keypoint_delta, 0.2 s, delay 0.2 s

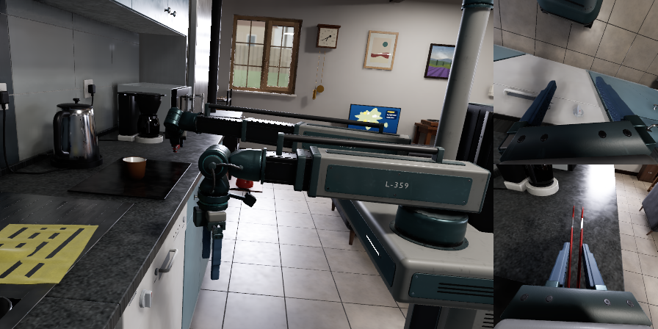R -270 320 1470, -10 55 83, 99 1 12, 24. L -50 425 720, 0 100 0, 32 0 -95, 80. Camera 1267, 2 25 97, 100 -8 0

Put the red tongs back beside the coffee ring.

R473500590563499511554499487 L500500500
